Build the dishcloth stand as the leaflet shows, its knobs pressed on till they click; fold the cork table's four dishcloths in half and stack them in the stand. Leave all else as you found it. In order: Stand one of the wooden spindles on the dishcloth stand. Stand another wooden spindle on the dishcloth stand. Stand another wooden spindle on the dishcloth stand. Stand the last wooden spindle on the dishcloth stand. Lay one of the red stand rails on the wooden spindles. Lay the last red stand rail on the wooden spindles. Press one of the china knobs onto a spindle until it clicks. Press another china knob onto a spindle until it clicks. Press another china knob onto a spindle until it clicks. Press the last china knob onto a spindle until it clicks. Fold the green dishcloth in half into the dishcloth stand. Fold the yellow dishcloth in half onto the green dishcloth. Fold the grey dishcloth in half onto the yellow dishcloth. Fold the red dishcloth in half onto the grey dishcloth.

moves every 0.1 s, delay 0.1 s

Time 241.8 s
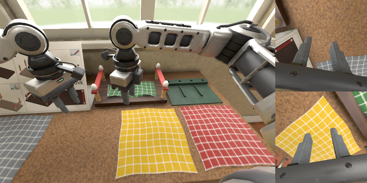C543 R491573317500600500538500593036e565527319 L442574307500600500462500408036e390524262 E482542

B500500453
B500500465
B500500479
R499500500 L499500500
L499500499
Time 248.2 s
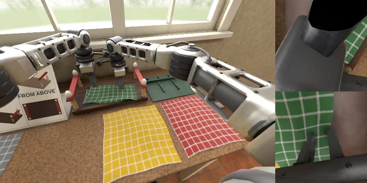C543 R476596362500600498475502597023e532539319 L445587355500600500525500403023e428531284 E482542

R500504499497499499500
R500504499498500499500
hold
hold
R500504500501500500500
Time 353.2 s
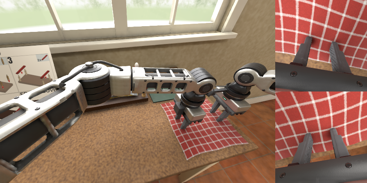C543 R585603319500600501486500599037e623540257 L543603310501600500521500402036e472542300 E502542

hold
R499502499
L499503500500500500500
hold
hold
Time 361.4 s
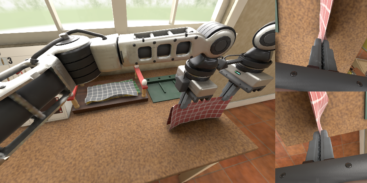C543 R578573319499600502479498598002e621533261 L536573310500600502522502402003e465527302 E502542

R467482499503500501500 L467483498503500501500
R464488499504500501500e489491517 L465488499504500501500
R463493500505500501500 L463492500504500501500e464489502
R461495500505500501500 L461495500504500501500e462483499
R461496500504500502500 L461496500504500502500e463486497
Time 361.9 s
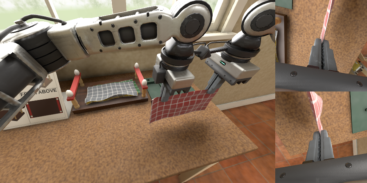C543 R557565318498599510479489597002e613529273 L515565309499599510522510403003e443520305 E502542

R461496500505500502500 L461496500505500502500e464492496
R461496500505500501500 L461496500505500502500
R461496499505499501500 L461496500504500501500
R462496500505499501500 L461496500504500501500
R462495500505500501500 L461495499505500502500
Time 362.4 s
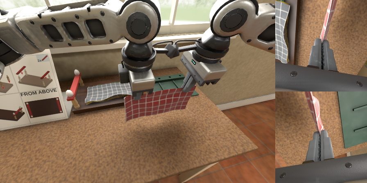C543 R535563318496598519479480596002e602526285 L494563309497598519521520404003e422518301 E502542

R461496500505500501500 L461495499505500502500
R461496500505500502500 L461496500504500502500
R461495500505500502500 L461496500504500501500
R462495500505500501500 L462495500505500501500
R463496502506500501500 L463496502506499502500e467499477
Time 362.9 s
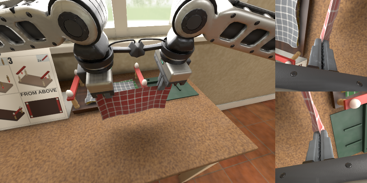C543 R513560318494596528479471593002e585523295 L472560308495596529521529407003e402519291 E502542

R466496506507500502500 L466496506506499503500
R473497515509500503500e480494506 L472497515508500503500
R479498524511500503500 L478497523511500503500
R482498528513500503500 L482498528512500503500
R483498530514500503500 L483498530513500503500
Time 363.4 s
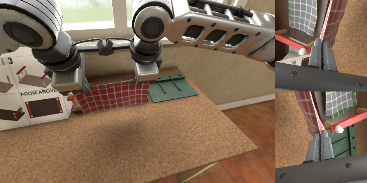C543 R499558324491591541481458589002e575521298 L457558315491590542520543412003e392520283 E502542

R485498532513500503500 L484498531513500503500
R486499532511499502500 L485499532512500503500
R488500535509499502500 L488500535509500502500
R490502537507500502500 L490501537507500501500
R492503538506500501500 L491503538505500501500
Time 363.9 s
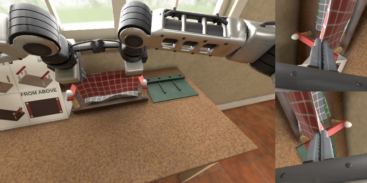C543 R489558344487578561483438576002e567523300 L448558334486578561517562424003e387525280 E502542

R493503539505500501500 L491503538504500501500
R493503540504500501500e487503502 L492503538504500500500
R493503539504500501500 L493503538504500500500
R494502533504500501500 L493502533504500501500
R495503527503500500500 L495502527503500501500
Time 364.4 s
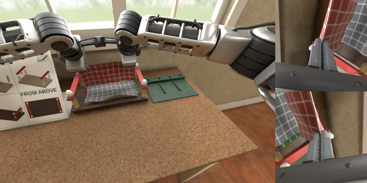C543 R485559364485573567484432571002e559525302 L443559355485573567516568429003e390527283 E502542

R497502521503500500500 L496501520503500500500
R498502515 L497501514
R499501508 L499500507
L500500502
hold
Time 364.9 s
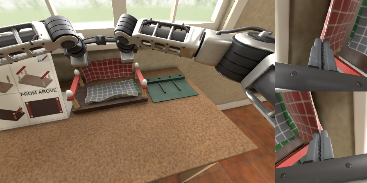C543 R483560373485571569484430569002e555527302 L441560363484571569515570431003e391528284 E502542

hold
R501500500
hold
hold
hold
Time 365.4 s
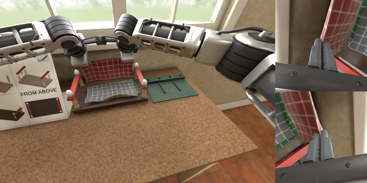C543 R483560373485571569484430569002e555527302 L441560363485571569515571431003e391528284 E502542

hold
hold
hold
hold
R500503500 L500503500
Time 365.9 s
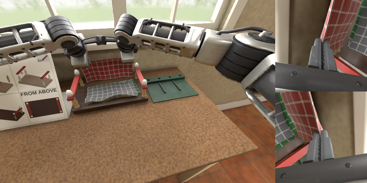C543 R483560373485571569484430569002e555527302 L441560363485571569515571431003e391528284 E502542

R500506499 L500506499
R501509498 L500509498
R501511497 L500511497
R501514495501500501500 L501514495501500500500
R502516492502500501500 L501516492502500500500
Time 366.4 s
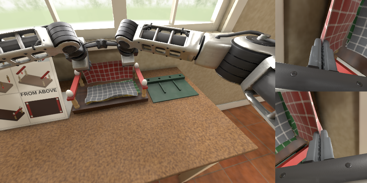C543 R483564372485571569485429569002e557530302 L442564362485571569515571431003e390531284 E502542

R503515489503500500500 L502515489502500501500
R503513488503500500500 L502513487503500501500
R503513488503500501500 L502513487504500501500
R504513488503500501500e511503499 L502514487503500501500
R504514487504500501500e509504499 L502513487503500501500e498504497
